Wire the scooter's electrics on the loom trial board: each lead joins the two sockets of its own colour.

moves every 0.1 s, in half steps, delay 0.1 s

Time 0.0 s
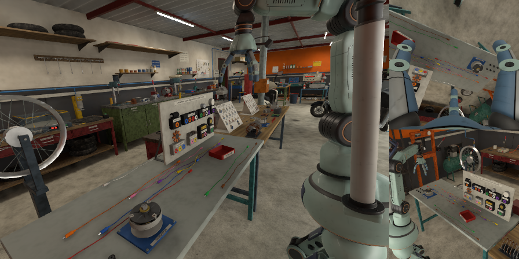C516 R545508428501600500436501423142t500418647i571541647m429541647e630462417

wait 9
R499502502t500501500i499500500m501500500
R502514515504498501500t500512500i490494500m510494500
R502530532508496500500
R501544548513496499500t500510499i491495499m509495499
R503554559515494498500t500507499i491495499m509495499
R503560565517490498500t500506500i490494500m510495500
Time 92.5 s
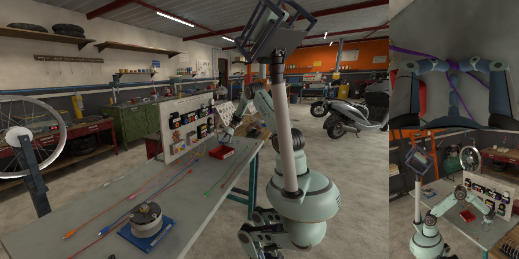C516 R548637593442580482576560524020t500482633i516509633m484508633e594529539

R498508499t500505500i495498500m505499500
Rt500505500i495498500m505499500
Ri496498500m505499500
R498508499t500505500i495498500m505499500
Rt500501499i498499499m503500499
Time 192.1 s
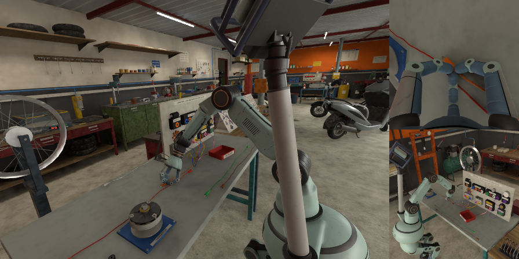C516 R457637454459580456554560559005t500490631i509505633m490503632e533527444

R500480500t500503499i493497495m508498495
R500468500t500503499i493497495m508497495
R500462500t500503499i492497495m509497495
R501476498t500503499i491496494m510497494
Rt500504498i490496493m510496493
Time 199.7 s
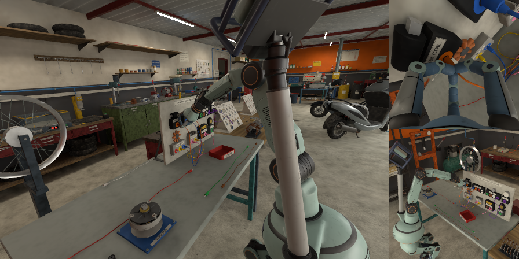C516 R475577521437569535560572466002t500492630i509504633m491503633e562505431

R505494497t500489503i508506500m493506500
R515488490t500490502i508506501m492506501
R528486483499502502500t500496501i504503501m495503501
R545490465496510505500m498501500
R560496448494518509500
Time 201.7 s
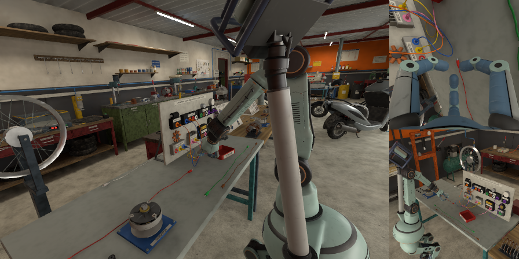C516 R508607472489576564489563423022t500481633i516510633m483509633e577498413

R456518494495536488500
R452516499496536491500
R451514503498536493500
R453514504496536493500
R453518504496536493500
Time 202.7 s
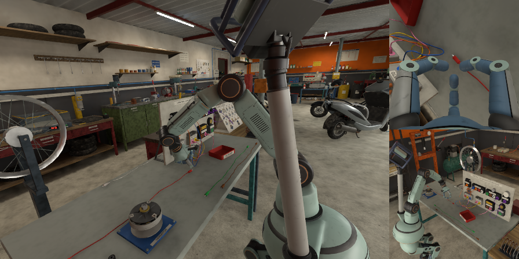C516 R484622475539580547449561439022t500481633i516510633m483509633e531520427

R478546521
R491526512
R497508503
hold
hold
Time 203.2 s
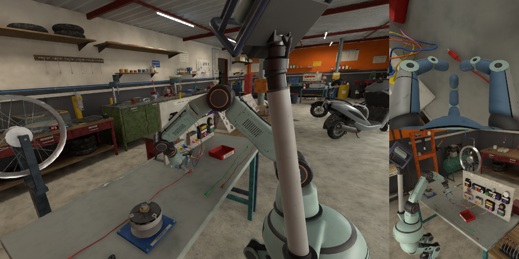C516 R482627477539580546448560439022t500481633i516510633m483509633e526525429

R508512508
R514526516
R518532519
R518530519
R511526513500498500500
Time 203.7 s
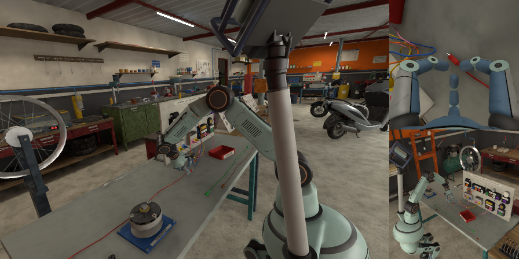C516 R485633481539580546448560439022t500481633i516510633m483509633e525527432

R503522503
R498518499
R500512500
R500506500
hold
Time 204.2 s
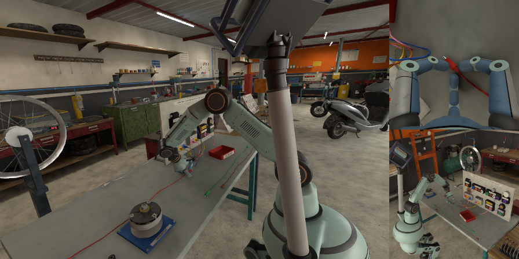C516 R486637482538580546449560438022t500481633i516509632m483509633e524528432

hold
R500504500t500506500i496498501m504498500
Ri496498500
R501504502t500505500i496499500m504498500
R501506502t500505500i495499500m505498500
Rt500504500i495499500m504498500
R500506500t500500499i495499500m504498500
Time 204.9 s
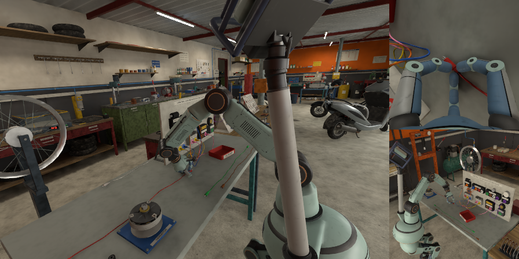C516 R486637482538580546449560439010t500488633i512506632m489506633e524529432

Rt500499500i495498500m504498500
Rt500501499i499500499m501500499
Rt500505498i496499497m505499497
hold
R499500502t500504499m504498497
R500496500i495499497
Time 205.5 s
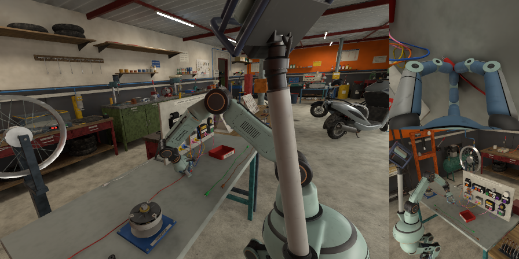C516 R486637482538580546449560439005t500489631i509504633m490505633e524529432

R500488500t500501500i495498496m505497496
R500478500t500501500i494498495m506497495
R500468500i493497495m507497495
R500464500t500503499i493497496
R500476500t500503498i492497495m508497495
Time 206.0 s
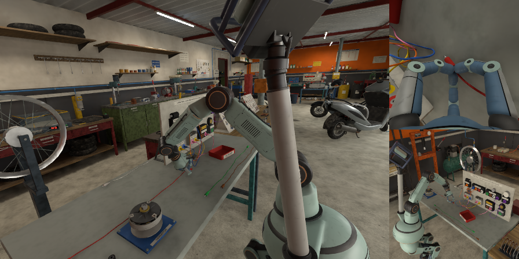C516 R486631482538580546449560439003t500491631i509504632m491503632e527526431

R500492500t500504498i491496495m509497495
R500498500501500498500t500504498i491496494m510497494
Rt500504498i490496493m511496493
Rt500505497i489495492m512496492
R502498499i488495492
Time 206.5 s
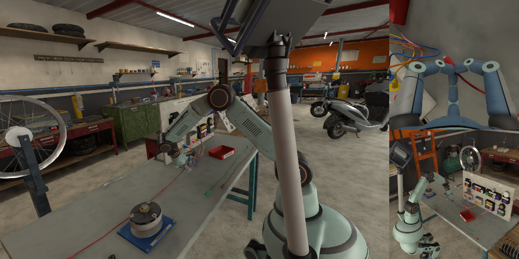C516 R486629482539580546449560439001t500493630i509503632m491503632e527525431

R511480497500498500500
R522462496501494502500t500505497m512495491
R537452502503484505500
R544454514502474507500
R545460525502468509500
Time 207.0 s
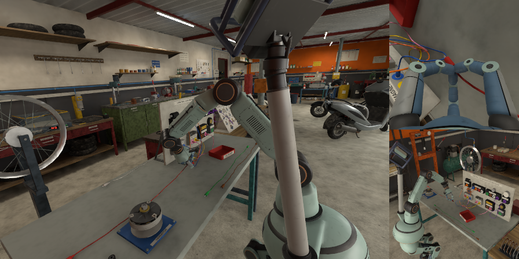C516 R492621482532580551453560435001t500493630i508503633m491503633e538515428

R546466529504466509500
R547472532506466510500
R546474535506466510500
R546474537506466510500
R546476537506466508500
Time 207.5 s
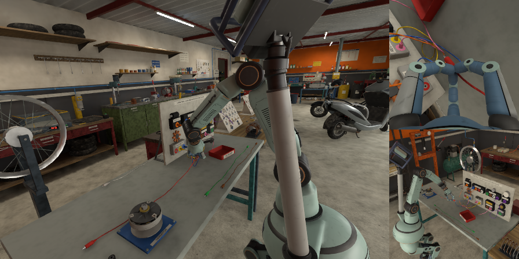C516 R503613491506580560471559425001t500493630i508503633m491503633e559504423

R549476542506466508500
R549476547508466508500
R551474549509466506500
R548474551507466504500
R545470554508466502500
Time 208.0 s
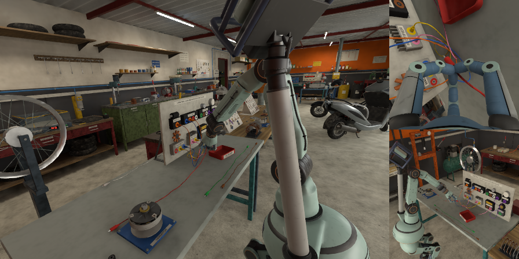C516 R516606504480576562492562422001t500493630i508503633m491503633e572499416

R542468557508466500500
R538466558508466500500
R529462560508466500500
R521462560509466498500
R514460562509464496500
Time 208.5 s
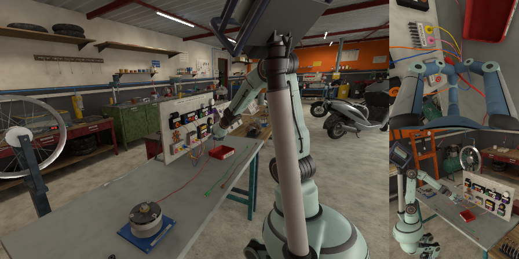C516 R525597519460571557516567428001t500493630i508503633m491503633e572499418

R504458561510464494500
R493458562510466494500
R483458562511468497500
R474454565513466497500
R465454567514466495500
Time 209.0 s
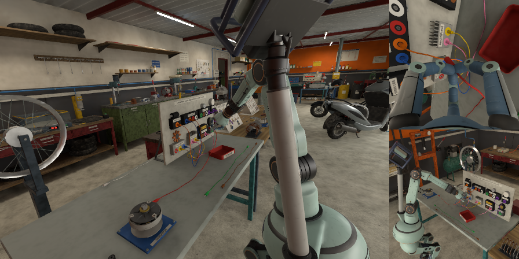C516 R523584538443568546543572446001t500493630i508503633m491503633e571503431

R459458568512468493500
R450466569512472495500
R443478563511478497500
R447492550507488498500
R458500532
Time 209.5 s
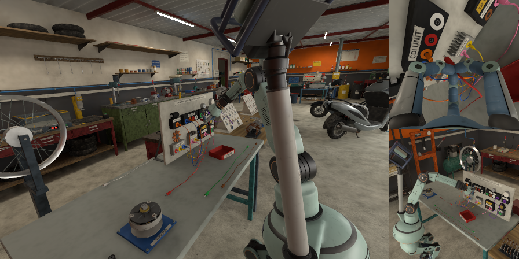C516 R509577555437568538558573464001t500493630i508503633m491503633e567511448

R475500516501500502500
hold
R500500500
hold
hold
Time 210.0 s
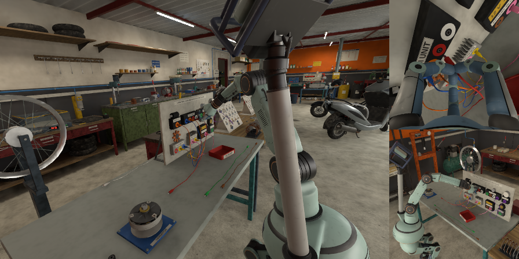C516 R506578557437567539557574465001t500493630i508503633m491503633e566513450

hold
hold
hold
R495498503
R492498506502500501500
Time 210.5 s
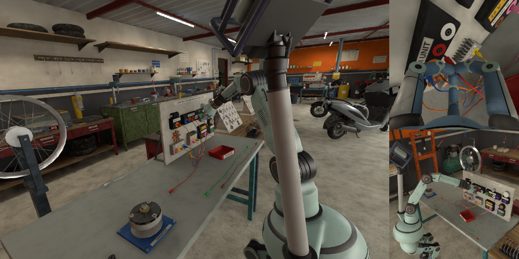C516 R506577557437567539557574465001t500493630i508503633m491503633e565513451

R490498508
R490498506
R490500506
R492500506
R492500506
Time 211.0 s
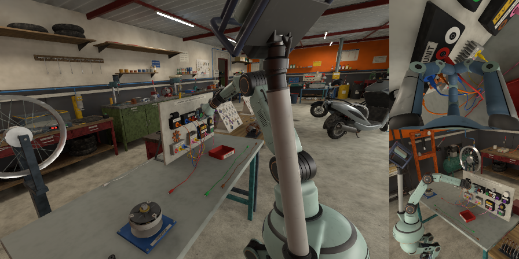C516 R503577559437567539557575465001t500493630i508503633m491503633e565514452

R490498506
R490500506
R490500508
R487500509
R485500508
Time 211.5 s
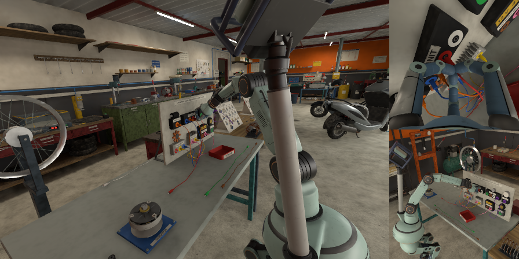C516 R501577560437567539557575465001t500494630i508504633m491504633e564516454

R483502510
R482502512
R480502511
R483502510
R478502513i488492491
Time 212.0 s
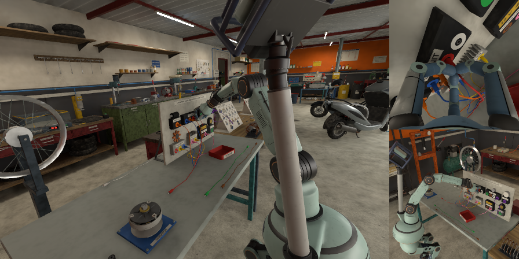C516 R500577561437567539557574465002t500495629i508506632m490506632e563517455

R475502514
R472502517
R470502519
R495504503500500500500
hold
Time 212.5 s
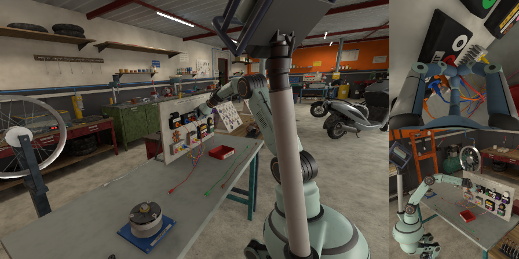C516 R500576561437567539557574465002t500496629i508507632m490507632e563517455

hold
hold
hold
hold
R498502499502500501500
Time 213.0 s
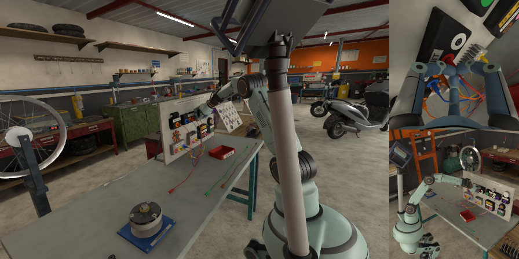C516 R500577561437567539557574465001t500495629i508506632m490506632e563517455

R504502495
R504502495
R502500499
hold
hold
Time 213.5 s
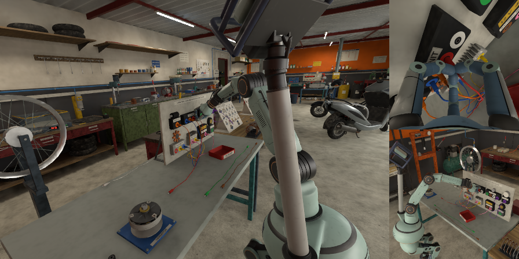C516 R500577561437566540557575466001t500493630i508504633m491503633e563516454

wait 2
Rt500503498i490495492m511496492
R500500500t500497500i497499496m504500496
R502498499t500490502i505504499m496504499
R505496495t500488503i508506500m493506500
R515490490t500491502i509506501m492507501
R524482482i505503501m495504501
R531474461501496498500m498501500
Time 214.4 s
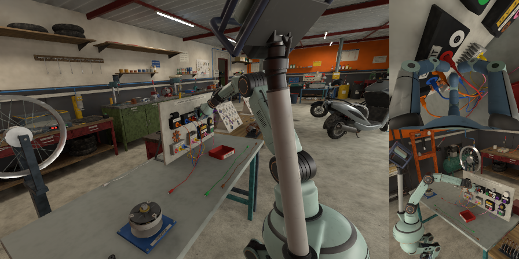C516 R503576559437566539557575466021t500481633i516509632m484509633e565514451

R531470440501490496500
R512476418502480492500
R488492406503474488500
R472508399503468488500
R464518403503466488500
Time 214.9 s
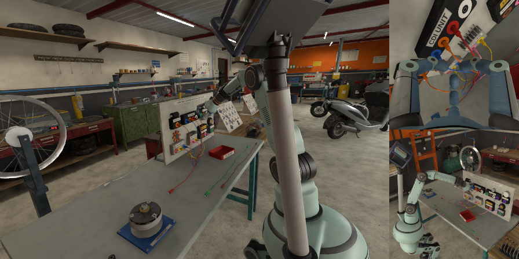C516 R505570539435569531566572478022t500481633i516509633m483509633e568505436

R464528405501464488500
R463534407499466489500
R465540408499464489500
R465542408499462489500
R466542412496464491500
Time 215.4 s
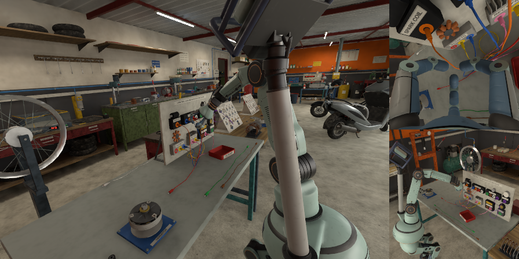C516 R495581509436576508577564505022t500481633i516509633m483509633e567503429

R465542416496464493500
R465544416498462493500
R466544418497464495500
R469546417495462495500
R468546419495462495500
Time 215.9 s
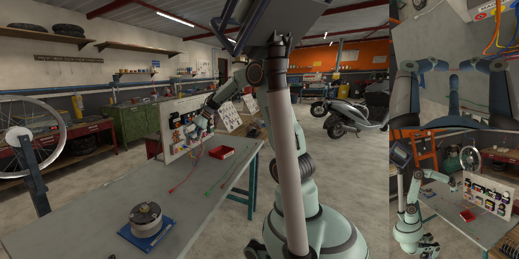C516 R487591488441580487575560528022t500481633i516509633m483509633e565504429

R468546421497462495500
R468546421497464497500
R470548421494464498500
R469548425494464498500
R469554425496462499500
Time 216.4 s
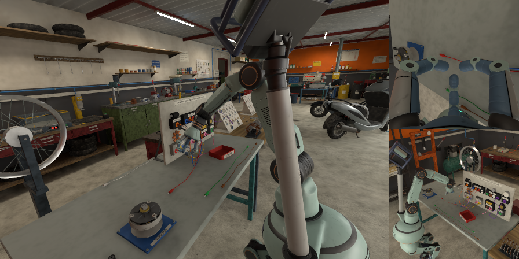C516 R478606463454581463562559552022t500481633i516509633m483509633e557507432

R467558425496462499500
R469562429498466499500
R475564441498472501500
R483560462498484501500
R491552481
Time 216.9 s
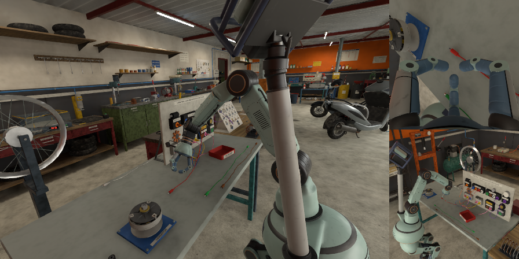C516 R471621446465580451545560566022t500481633i516509633m483509633e545515437

R496530493
R499508498500500500500
hold
hold
R494512492
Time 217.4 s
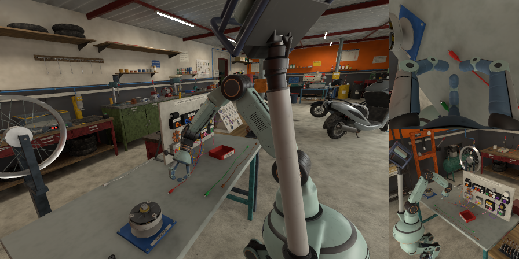C516 R471626444466580450545560566022t500481633i516509633m483509633e543516438

R488526482
R485534477502498501500
R487532480
R494528486500500500500
R499524496
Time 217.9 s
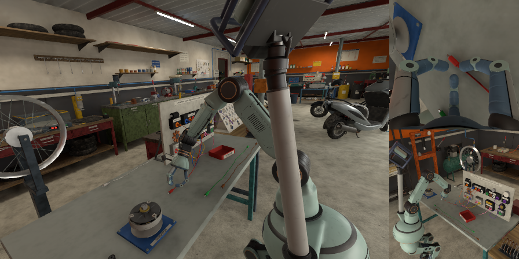C516 R468633440467580450544560567022t500481633i516509633m483509633e538519439

R500518500
R499512502
R500506500
hold
hold
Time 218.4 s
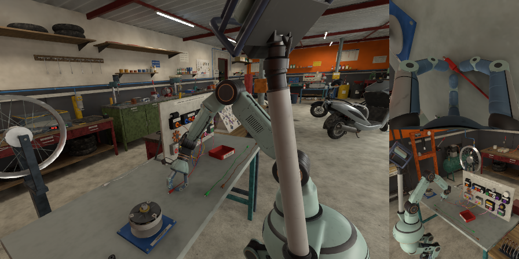C516 R468637440467580450544560567022t500481633i516509633m483508632e537521439

R500504500t500506500i496498500m504499500
hold
R500504500t500505500i496498500m504499500
R500506500t500504500i495498500m504499501
Rt500504500m504499501
Rt500499500i495498500m505500501
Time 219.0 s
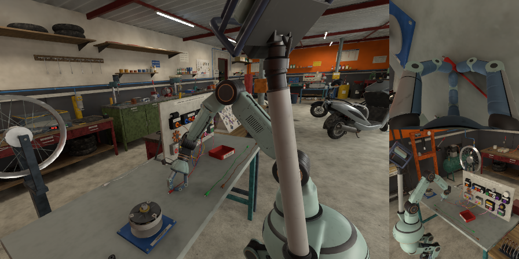C516 R468637440466580450544560567009t500488633i511506633m488505633e537521440

R499506498t500499500i495498500m505499500
Ri499500500m505499500
Ri499500500m501501500
Rt500503498i495498496m505499496
R498500499t500504498
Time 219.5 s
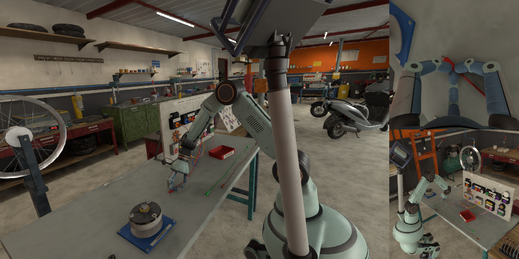C516 R468637440466580450544560567006t500487632i509504633m491504633e537521440

R500496500
R501486498t500503499i494497496m506498496
R501476498t500502499i493497495m507498495
R500468500t500503499i492496495m508497495
R499464502i491497494m509497494
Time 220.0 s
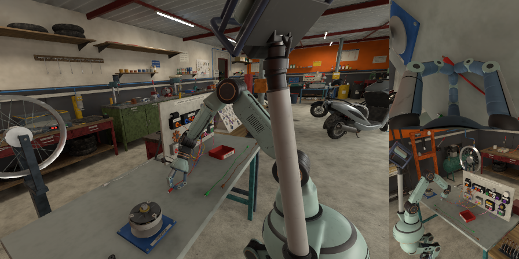C516 R468632440466580450544560567002t500491630i509503632m491503632e539519438

R500478500t500503499i490497494
R500492500i489496493m510496493
Rt500504498i489496492m511496492
Ri488495492m512495492
Ri487495491m513495491
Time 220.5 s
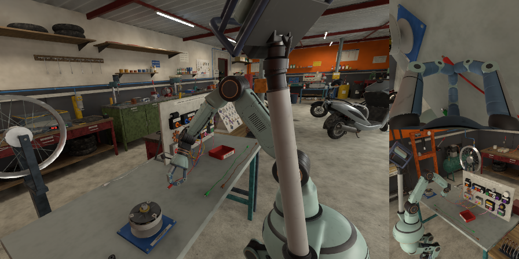C516 R468629440466580450544560567001t500492630i508502633m491503633e540517437

Rt500504497
Rt500505497
R502492501m512496491
R503472505498504499500t500503499i490497494m510497494
R508454510498510501500
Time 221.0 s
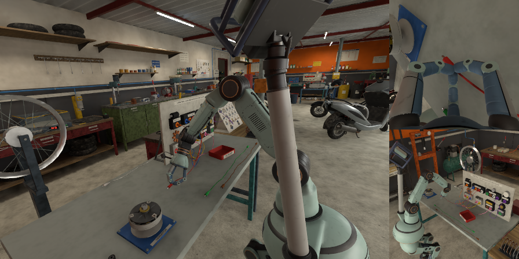C516 R468627440466580450545560566001t500492630i508502633m491503633e542516436

R515452523495522503500
R522462535493530502500
R524472542493534502500i489496493
R526478540493536504500
R526482540493536504500
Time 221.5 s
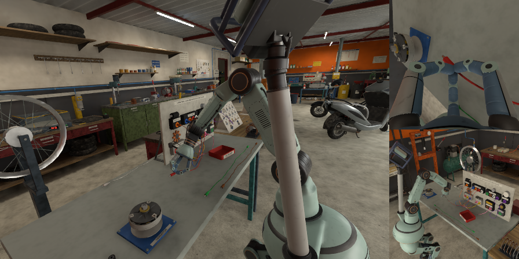C516 R473617449451576457559565548001t500492631i508502634m491503633e552510434

R526484542493536504500
R524488540495536503500m511497493
R526488540495536503500
R528488543495538505500t500504498m511496493
R525490544496536505500i488496492m512496492
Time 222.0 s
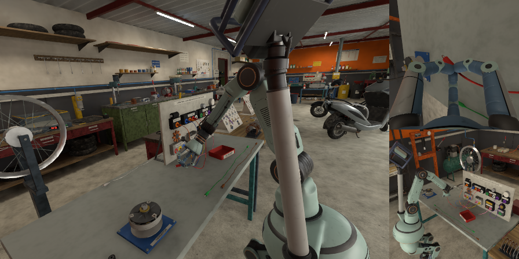C516 R480613461435572473569570520001t500492631i508502634m491502634e560506431

R526492542497536503500m511496492
R528492543495538503500i489496492
R527494545495536505500i488496491
R527496547496536505500t500505497i487495491m513495491
R527496545497536503500t500504497i489496492m511496492
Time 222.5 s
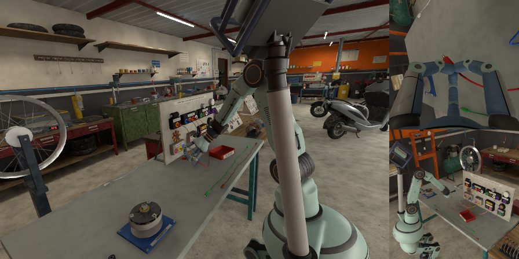C516 R487611476426568497568573491001t500492631i508502634m491502634e564504428

R529498545495538503500
R529504547493538502500
R526510549493536502500
R525518552494536500500
R515526558492536500500
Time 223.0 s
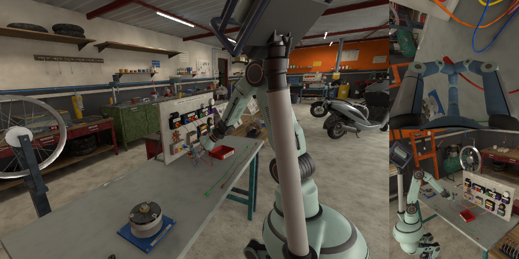C516 R494613489428567517559573466001t500492631i508502634m491502634e565503429

R486530567490532499500i488496491
R457528573492524500500t500505497i487495491m513495491
R436520568496514499500t500506496i486494489m514495489
R430514560500508500500
R437506543
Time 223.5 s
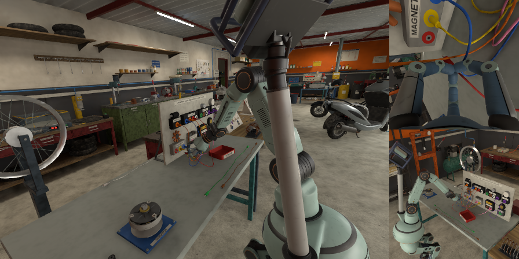C516 R483620507432569526552570450001t500492631i508502634m491502634e556511441

R453502529
R475498514i486494490m514495490
R495500505t500504497i489496492m511496492
hold
hold
